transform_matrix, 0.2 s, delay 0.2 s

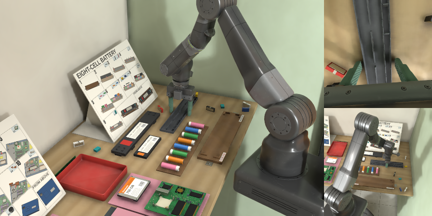R 579 -131 15, 0 0 -100, -96 -29 0, 73. Base. Camera -291 1043 842, 56 -67 -49, -77 -64 -1
matrix: 0.291 -0.957 -0.001 0.579 -0.957 -0.291 0.000 -0.131 0.000 0.001 -1.000 0.015; gripper: 0.073
base: 0.000 0.000 0.000

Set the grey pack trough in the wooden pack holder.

matrix: 0.291 -0.957 -0.002 0.578 -0.957 -0.291 0.000 -0.131 0.000 0.002 -1.000 0.019; gripper: 0.049
